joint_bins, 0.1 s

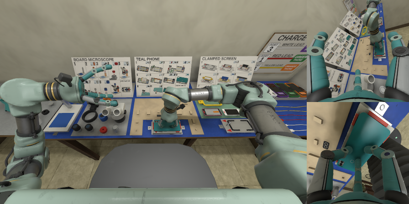R joints 79 27 -98 115 -135 100 59, 408 -82 48, 1 0 -100, -100 2 -1, 33, tips 0 -24 147, 22 13 146, -21 13 146. L joints 26 41 10 133 -106 91 -129, 403 169 332, 36 -90 -25, -93 -38 3, 142, tips 0 82 147, 71 -41 147, -71 -41 147. Torso joints 332. Base. Head 0 49. Camera 99 1 600, 66 0 -75, 0 -100 0

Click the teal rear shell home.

130 128 129 129 129 129 128 59 128 127 128 128 128 128 128 128 128 128 128 128 128 128 128 128 255 128 128 128 128 128 128 128 128 128 128 128 128 128 128 128
